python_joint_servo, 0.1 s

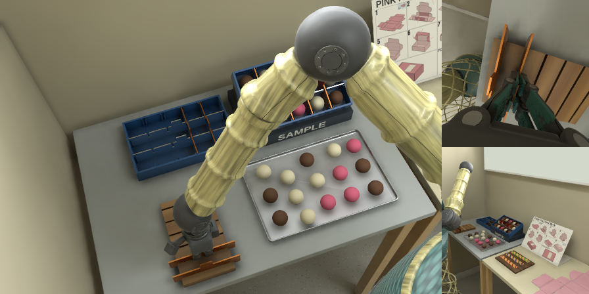R joints 134 -11 37 111 -39 -31 7, 578 146 911, 0 1 -100, 88 -47 0, 2. Torso joints 663. Base. Camera 180 387 2100, 41 -35 -84, -72 -69 -6
arm.servo_j([2.331, -0.190, 0.642, 1.932, -0.684, -0.538, 0.114])
arm.gripper.move(0.002)
torso.move(0.663)
base.move(0.000, 0.000, 0.000)

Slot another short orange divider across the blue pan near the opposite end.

arm.gripper.move(0.000)
